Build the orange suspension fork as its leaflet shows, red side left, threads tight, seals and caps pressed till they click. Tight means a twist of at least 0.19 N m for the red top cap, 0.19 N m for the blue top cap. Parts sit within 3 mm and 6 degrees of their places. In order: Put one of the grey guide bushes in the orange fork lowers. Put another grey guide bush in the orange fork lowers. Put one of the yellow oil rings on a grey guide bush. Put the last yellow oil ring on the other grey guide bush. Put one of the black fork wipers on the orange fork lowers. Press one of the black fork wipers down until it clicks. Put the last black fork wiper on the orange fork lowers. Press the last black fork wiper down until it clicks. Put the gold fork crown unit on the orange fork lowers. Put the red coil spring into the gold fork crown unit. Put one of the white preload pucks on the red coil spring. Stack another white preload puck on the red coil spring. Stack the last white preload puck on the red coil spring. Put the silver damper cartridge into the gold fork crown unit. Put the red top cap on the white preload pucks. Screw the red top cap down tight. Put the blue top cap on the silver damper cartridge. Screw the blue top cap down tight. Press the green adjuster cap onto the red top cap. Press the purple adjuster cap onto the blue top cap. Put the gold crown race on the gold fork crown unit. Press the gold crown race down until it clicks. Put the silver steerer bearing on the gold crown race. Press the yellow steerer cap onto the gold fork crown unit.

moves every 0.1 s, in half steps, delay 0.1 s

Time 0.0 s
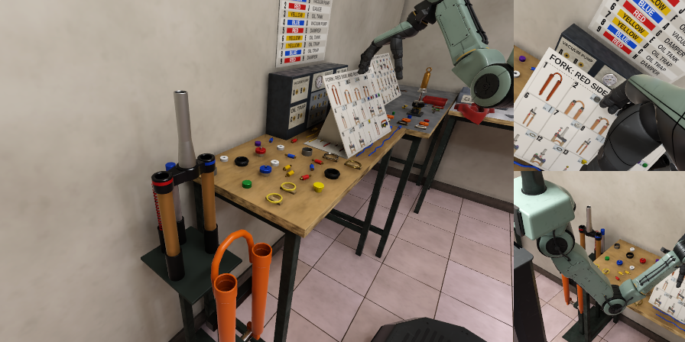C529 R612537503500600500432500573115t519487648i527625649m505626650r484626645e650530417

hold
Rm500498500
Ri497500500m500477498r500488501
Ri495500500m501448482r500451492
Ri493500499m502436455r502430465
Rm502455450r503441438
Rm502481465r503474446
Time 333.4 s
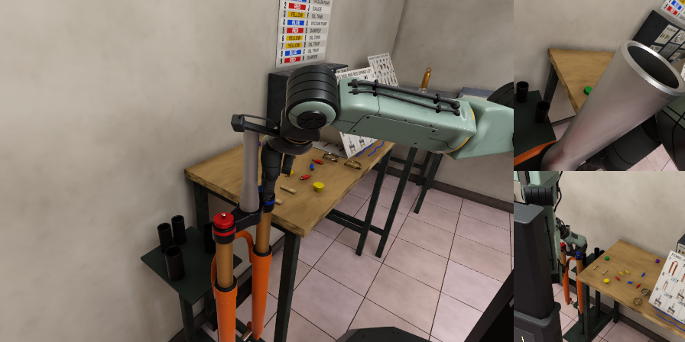C529 R510581377487599498488500599020t519530648i520584650m508554576r487552567e612531352

R504498503501436502500
R501500502499442503500i500501500
R498502501499446503500
R499502503500448500500
R501500502500450500500i500499500
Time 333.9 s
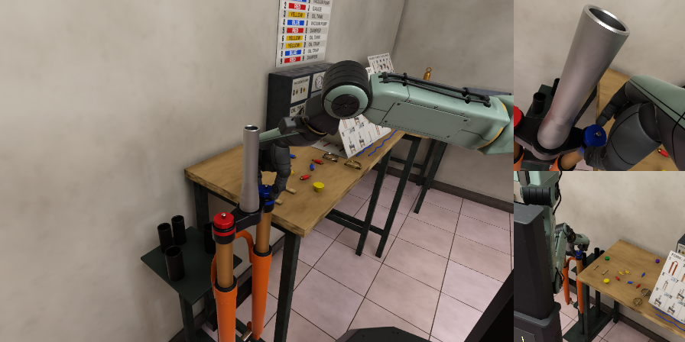C529 R511581377489599492440500580022t519529648i520585650m508554576r487552567e623530351

R501500502499452503500
R498500501499452503500t500499500m500500501r500500501
R498500501498454501500
R498500501500454500500
R498500501500452500500
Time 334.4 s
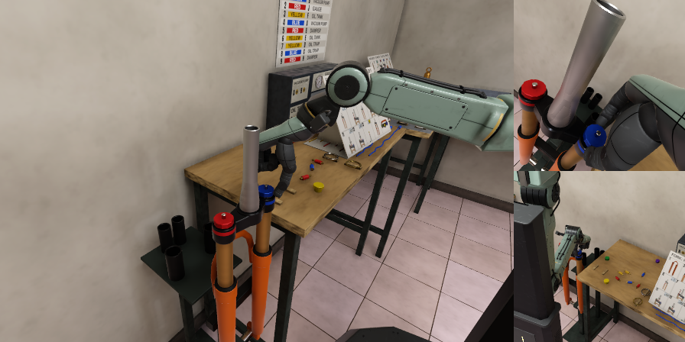C529 R511581378495599488409500541022t519528648i520584650m508554577r487552568e624530347

R498498501498452501500
R500500500498452501500r500499500
R498500501500450500500
R498500501500442500500
R498500501500436500500
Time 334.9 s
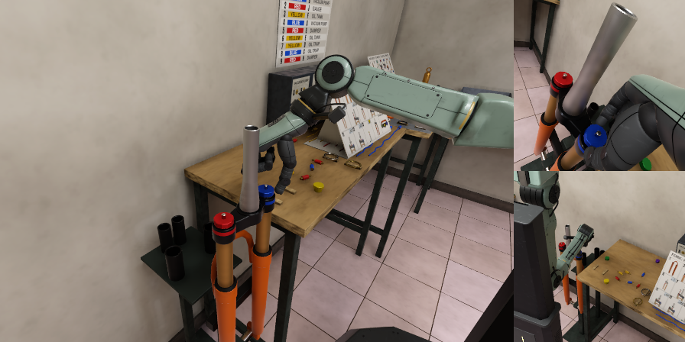C529 R510580378501599486400500492022t519528648i520584650m508554577r487551568e614531350

R498500501499440498500
R498500501499464498500
hold
Rm500499502r500500502
R502498499500500500500i500501500m500499505r500499504
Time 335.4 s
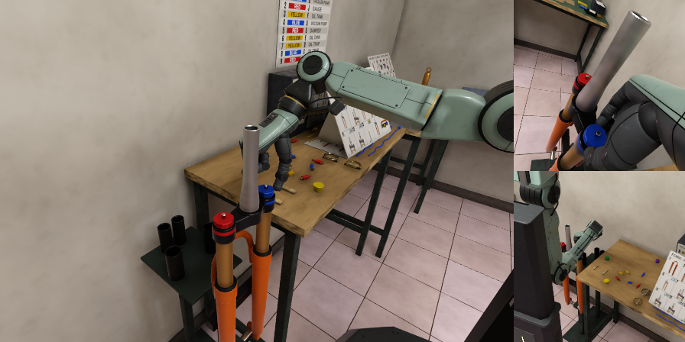C529 R510581378505599487407500464022t519528648i520584650m508553577r487551569e606531354

Rr500499504
Rt501501500i500498500m500500511r500498509
R500500500500502500500t501504500i500495500
R502500499500506500500r500499506
R502500499500512500500t501504499i501495499m500500501r500500502
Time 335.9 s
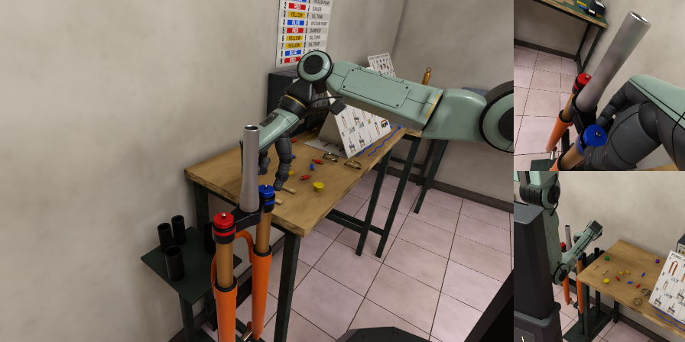C529 R510580378504599487406500466019t519530649i520583650m508553589r487548579e607531354

R503500501500522500500t502516496i503483495m500500497r500501498
R503500501500538500500t503528492i504472491m500499496r500500496
R503500501500554500500t504530490i505469489m500500496
R504500500500560500500t503531490i505469489m500500496r500500497
R504500498500558500500m500500496r500500497
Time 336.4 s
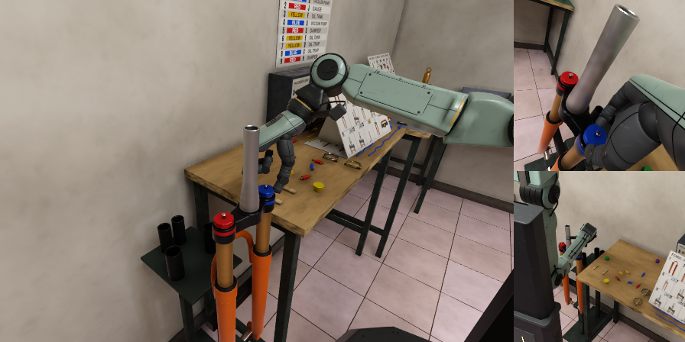C529 R511580378500599486400500505016t519532648i520582650m508552585r487548576e617530348

R502500499503552501500m500500496r500500497
R503500501503550501500t504530490m500500496r500500497
R503500501500548500500t504528491i505471490m500500496r500501497
R502500499500546500500t503527492i504473491m500500496r500501497
R502500499500548500500t503526492m500501497r500501497
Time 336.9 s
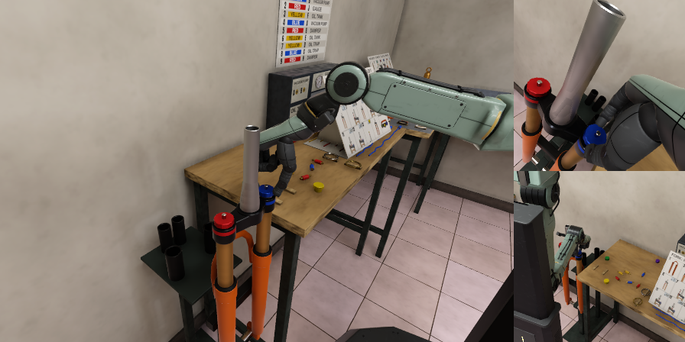C529 R511580378493599488414500550016t519532648i520581650m508552578r487549571e625530347

R502500499500548500500i504474492
R502502499502548499500t502525493i504475493m500501499r500501498
R502500499502548499500r500502499
R502500499500550500500t502524493i504476493
R502500499500554500500t502522494i503477493
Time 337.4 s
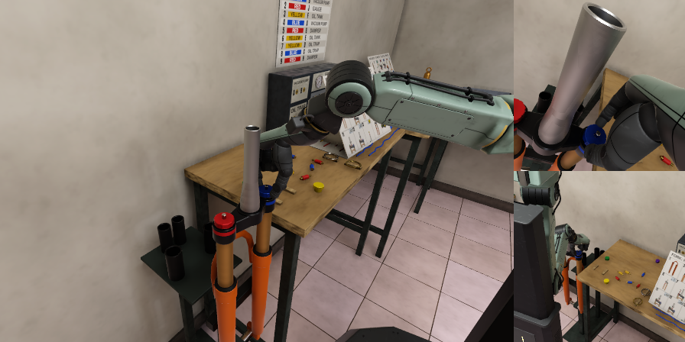C529 R511580377488599493446500584017t519531648i520581650m508554576r487551568e623530351

R502500499500556500500t502520494i503480494
R500502500500560500500t502519495i503481495
R499502498499568498500t502518495i503482495
R501500497499574498500t502521494i503480494
R499500498499554498500t502522494i503479494
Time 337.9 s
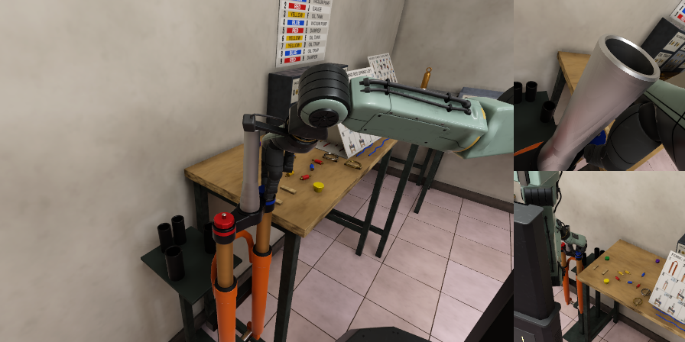C529 R511580377485599501506500600018t520531648i520581650m508554576r487552568e608531352

R499500498499522498500t502523494i503478494
R500500500
Ri503478493
Rt503520495i503480494
R500500500501498497500t501509498i501491498
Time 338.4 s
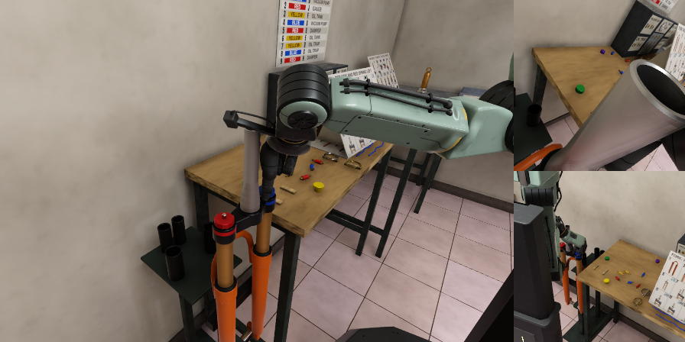C529 R511580377486599502515500599017t519531648i520581650m508554576r487552568e604531351

R500500500499492498500t500501500i500501500
R501502502500470500500t499500500
R502502504500444500500t500499500i500501500
R502500504500430500500
R499498503499432503500t500499500i500501500
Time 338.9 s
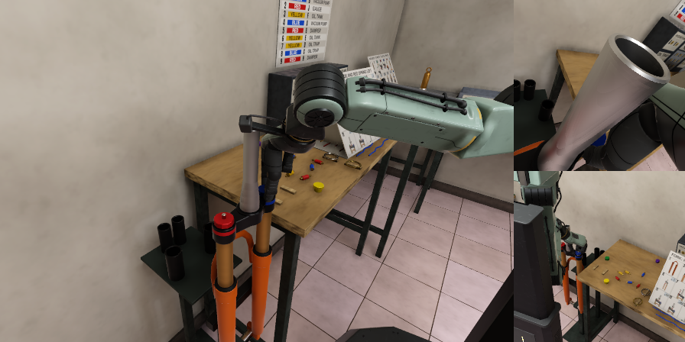C529 R511581377487599498485500599021t519529649i520584650m508554576r487552568e611531352

R498498501499440503500t500498500i500502500
R498500501501446502500
R498500501501446502500
R498500501499448503500m500499506r500498505
R501500502499452503500m500498509r500497508
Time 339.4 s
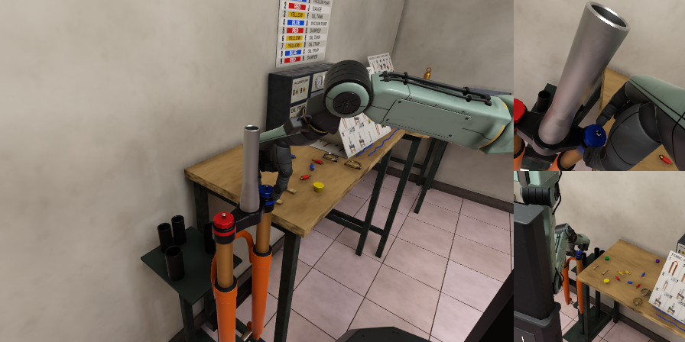C529 R511581377491599491431501573023t519527649i520586650m508553577r487551569e625530349

R499498503499454503500m500498509r500497508
R498498501498452501500m499500507r500499506
R498500501500452500500r500500504
R498500501501454502500
R498500501498452501500m500501502
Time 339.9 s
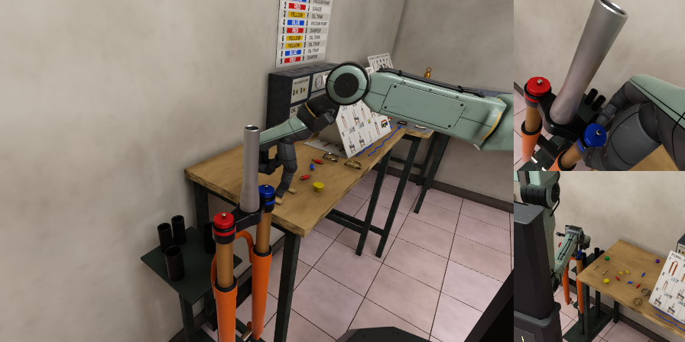C529 R511581378495599487406500535023t519527649i520586650m508552588r487548579e623530347

R498498501498452501500
R498500501500450500500
R496500502500444500500
R498500501500440500500
R498500501499438498500
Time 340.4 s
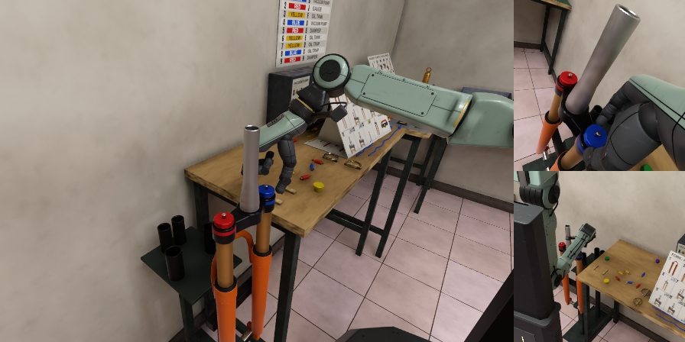C529 R511580378501599486401499489023t519527649i520586650m508553589r487549579e615531349

R498500501499456498500
R498500501499482498500r500500501
R502500499499496498500
hold
Ri500499500
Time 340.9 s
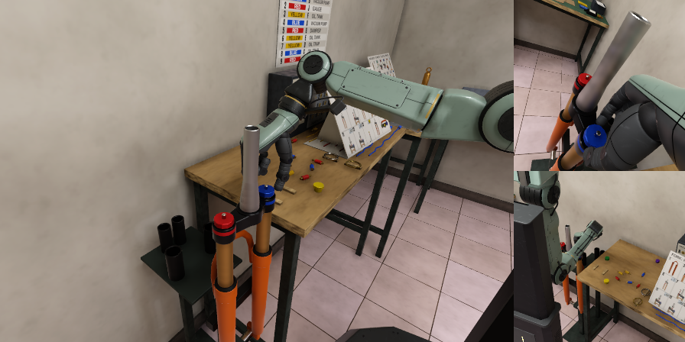C529 R511580378505599487407500464023t519527649i520586650m508553589r487549580e606531354

R500500500500502500500t500504500i500495500
R498502501500504500500t500505500
R499502498500510500500i500495500
R502500499500518500500t501506499i501492498m500500499r500500499
R502500499500532500500t502519495i503481494m500500496r500500496
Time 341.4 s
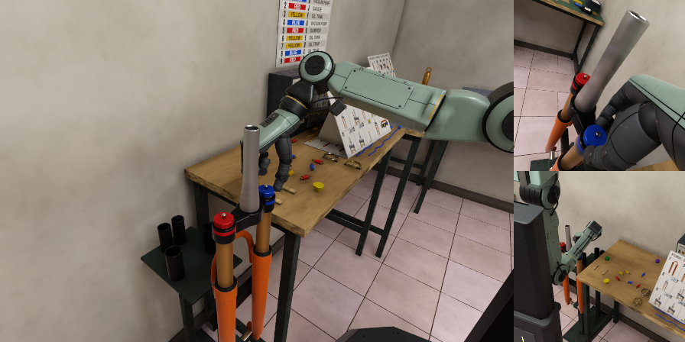C529 R510580378504599487405500469019t519529649i520583650m508553589r487549580e607531354

R502500499500550500500t504529491i505470490
R503500501500558500500t504530490i505471490m500500496r500500496
R503500501501558502500t504530490i504470490m500500496r500500497
R502500499503554501500i504471490m500500496r500500497
R502500499502550499500t505528491i504472490m500500496r500500497
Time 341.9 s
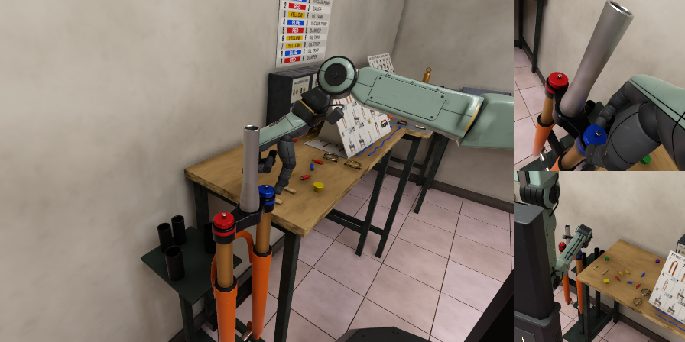C529 R511581378498599486401500517016t518532648i520581650m508553583r487549574e618530348

R502500499500548500500t505525492i504474491m500500496r500501497
R502500499500548500500t505523493i502476492r500501497
R504500498500548500500t505521494i502478493m500500497r500501497
R501500497502548499500m500501497r500501497
R501500497502548499500
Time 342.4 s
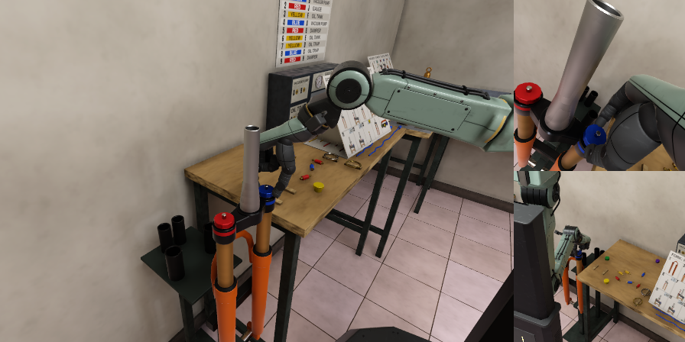C529 R511581378492599489423501563017t519531648i521581650m508553577r487550569e625530348

R501500497500548500500r500501498
R500500500500550500500t504523493i503477493r500501499
R499500498500554500500
R501500497500556500500t503524493i503476493
R501500497500556500500t503525492i503475492
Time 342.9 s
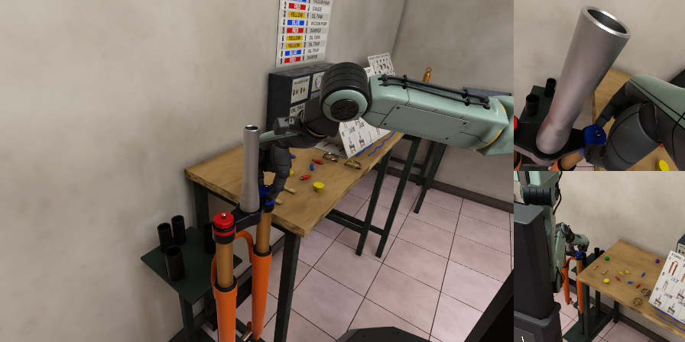C529 R511581377486599495463500593017t520531648i520581650m508554576r487551567e620530352

R499500498499564498500
R499500498499576498500i504476492
R498498496501564497500t503524493
R499498498500532496500
Rt503525492i504475492
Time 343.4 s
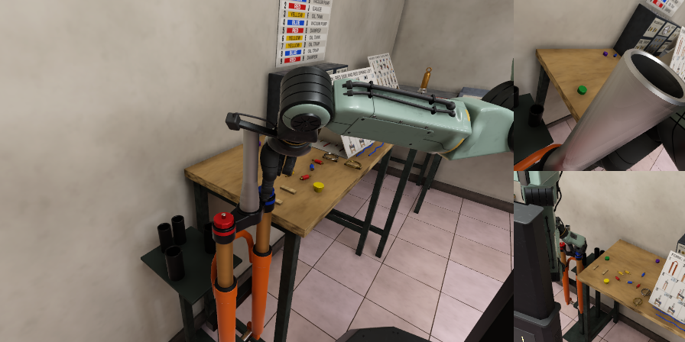C529 R511581377486599503515499599017t519531648i520581650m508554576r487551567e604531351

hold
hold
R502500499500496500500t502515497i502486497
R500500500500488500500t500501500i500499500
R501500502500462500500t500499500i500501500
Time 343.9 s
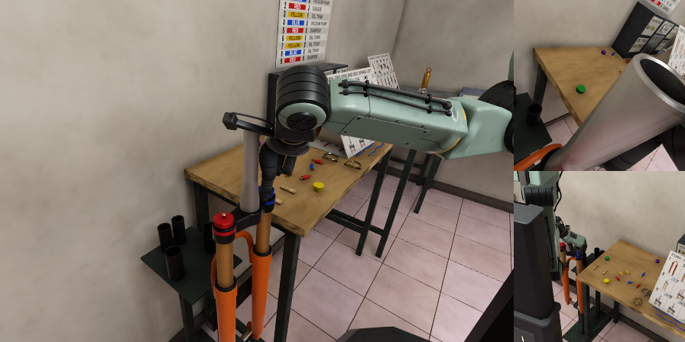C529 R511581377486599502511499599018t520531648i520582650m508554576r487551567e605531351

R501500502498436501500
R501500502498428501500t499500500
R501498502501436502500t499499500i500500499
R501500502501444502500t499498500i500501500
R498500501498446501500i500501500
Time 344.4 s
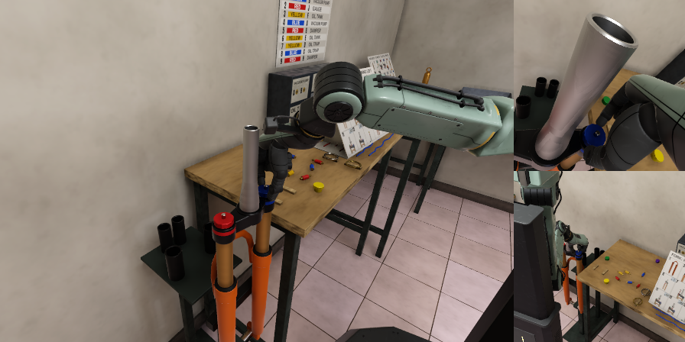C529 R511580378488599495459500591021t519529648i520584649m508554576r487551567e619530352

R498500501498446501500t500499500
R500500500499448503500
R501500502499452503500t500499500m500499505r500498504
R498500501501454502500r500498505
R498500501500454500500i500499500
